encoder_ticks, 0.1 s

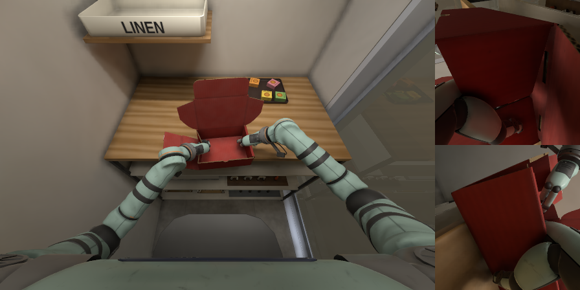R joints 28 37 -31 101 83 -69 -50, 474 -123 836, 45 5 -89, -10 100 0, 6, tips 10 30 104, 18 47 104, 4 50 104. L joints 13 18 -31 114 28 -60 -42, 463 72 855, 78 15 -61, -15 99 5, 0, tips 14 -34 104, 18 -44 106, 4 -42 105. Torso joints 276. Base. Head 0 52. Camera 108 2 1391, 54 0 -84, 0 -100 0
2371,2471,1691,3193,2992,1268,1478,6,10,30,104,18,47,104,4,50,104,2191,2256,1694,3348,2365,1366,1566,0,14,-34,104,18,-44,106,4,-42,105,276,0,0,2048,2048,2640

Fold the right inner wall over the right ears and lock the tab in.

2357,2462,1693,3173,2986,1291,1430,0,14,39,101,18,43,102,4,50,104,2194,2255,1693,3346,2365,1364,1565,0,19,-69,82,15,-19,91,4,-32,99,275,0,0,2048,2049,2640
